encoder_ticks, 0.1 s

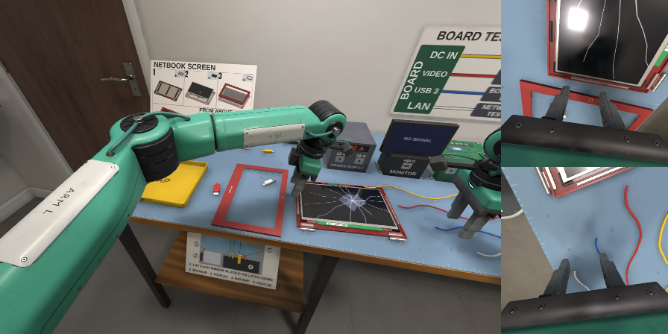R joints 58 79 -46 115 -91 108 -42, 457 -473 906, -6 -6 -100, 96 -27 -4, 47. L joints 95 -6 -93 67 -88 99 -24, 598 -125 889, 2 19 -98, -99 11 0, 47. Torso joints 508. Base. Head 0 38. Camera 141 -2 1312, 79 1 -61, 1 -100 0
2707,2949,1521,3353,1008,3273,1576,47,3132,1977,987,2812,1044,3170,1780,47,508,0,0,2048,2054,2477

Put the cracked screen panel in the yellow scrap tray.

2796,2916,1441,3350,1000,3292,1579,47,3133,1977,987,2812,1045,3170,1780,47,507,0,0,2048,2053,2476
